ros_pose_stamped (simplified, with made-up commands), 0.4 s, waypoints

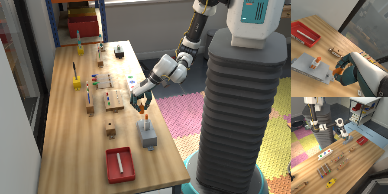R 349 -412 104, 1 0 -100, 49 -87 0, 13, tips 15 32 124, 24 59 125, 5 61 125, -10 41 57, -22 41 52. Base. Camera 1201 -44 804, -76 -31 -57, -37 93 -1
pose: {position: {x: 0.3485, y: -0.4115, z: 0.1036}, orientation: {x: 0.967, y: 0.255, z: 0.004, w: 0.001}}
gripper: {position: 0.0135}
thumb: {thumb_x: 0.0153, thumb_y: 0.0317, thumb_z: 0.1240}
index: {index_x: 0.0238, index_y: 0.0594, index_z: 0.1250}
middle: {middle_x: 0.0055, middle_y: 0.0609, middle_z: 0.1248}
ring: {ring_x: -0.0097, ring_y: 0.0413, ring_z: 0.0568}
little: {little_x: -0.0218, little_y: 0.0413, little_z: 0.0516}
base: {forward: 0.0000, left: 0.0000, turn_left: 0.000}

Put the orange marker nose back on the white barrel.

pose: {position: {x: 0.3683, y: -0.3950, z: 0.1718}, orientation: {x: 0.889, y: 0.457, z: 0.005, w: -0.001}}
gripper: {position: 0.0005}
thumb: {thumb_x: 0.0163, thumb_y: 0.0465, thumb_z: 0.1197}
index: {index_x: 0.0227, index_y: 0.0527, index_z: 0.1222}
middle: {middle_x: 0.0057, middle_y: 0.0542, middle_z: 0.1215}
ring: {ring_x: -0.0107, ring_y: 0.0423, ring_z: 0.0558}
little: {little_x: -0.0218, little_y: 0.0423, little_z: 0.0507}
